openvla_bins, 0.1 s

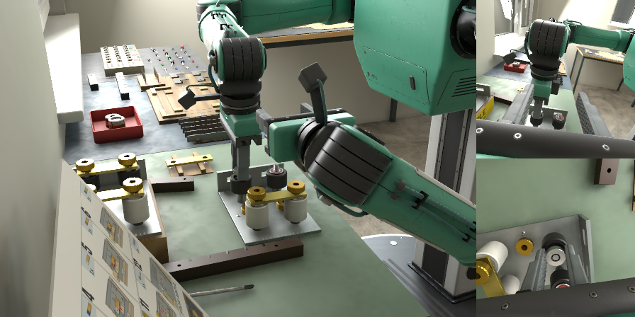R 4 19 982, 1 88 48, -27 -46 85, 25. L 68 -64 783, -27 -35 90, 96 -15 23, 58. Base. Camera 504, -3 -91 -42

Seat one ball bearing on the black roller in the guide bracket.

128 128 128 129 128 128 0 128 128 128 128 128 128 135 128 128 128
